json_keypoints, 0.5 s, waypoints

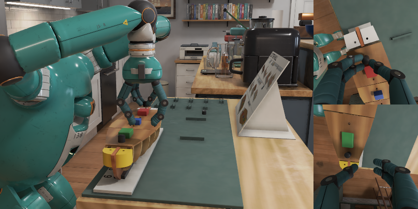R 438 -353 167, 1 1 -100, 99 17 1, 35, tips 0 -27 146, 12 25 146, -12 26 146. L 379 -42 137, 0 0 -100, 94 -34 0, 9, tips 0 15 145, 12 -14 146, -12 -10 145. Base. Camera 597 -1119 384, -16 96 -23, 99 16 0
{"right": {"points": [437.0, -353.9, 287.0, 410.8, -357.9, 166.7, 464.9, -348.5, 167.2], "thumb": [0.0, -26.6, 145.7], "index": [11.5, 25.1, 146.1], "middle": [-11.5, 25.7, 146.4]}, "left": {"points": [379.6, -42.3, 256.9, 393.2, -47.5, 136.9, 365.6, -37.4, 136.9], "thumb": [0.0, 14.7, 144.5], "index": [11.5, -13.9, 145.9], "middle": [-11.5, -9.7, 144.8]}, "base": [0.0, 0.0, 0.000]}

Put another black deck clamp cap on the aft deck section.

{"right": {"points": [436.9, -354.0, 287.0, 410.7, -358.0, 166.7, 464.9, -348.5, 167.2], "thumb": [0.0, -26.5, 145.7], "index": [11.5, 25.2, 146.1], "middle": [-11.5, 25.8, 146.3]}, "left": {"points": [380.0, -41.5, 247.9, 389.3, -45.0, 127.9, 370.5, -38.1, 128.0], "thumb": [0.0, 10.7, 142.5], "index": [11.5, -7.6, 143.4], "middle": [-11.5, -10.0, 144.4]}}
